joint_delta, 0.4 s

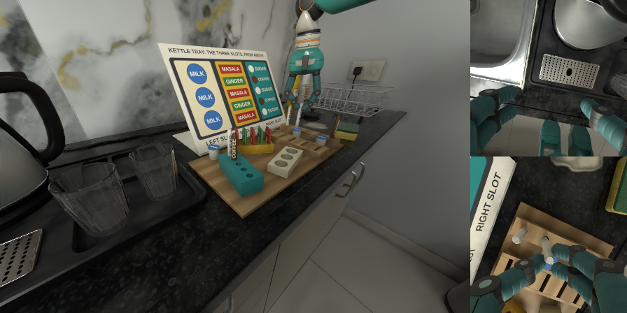R joints 73 89 -70 83 -86 85 -18, 451 -529 109, -4 -11 -99, -86 -50 9, 5, tips 0 -11 145, 12 11 147, -12 10 147. L joints 133 72 -114 114 -63 72 -23, 410 207 219, 1 -1 -100, 19 -98 1, 70, tips 0 44 146, 12 -42 147, -12 -42 147. Torso joints 476. Base. Head -38 30. Camera 179 -56 214, 68 -53 -50, -62 -79 0

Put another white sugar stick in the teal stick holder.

R561519515618519564607495t500503499i500496498m500497499 L500500500500500500500501t500500500i500500500m500500500 B500500500 E500500
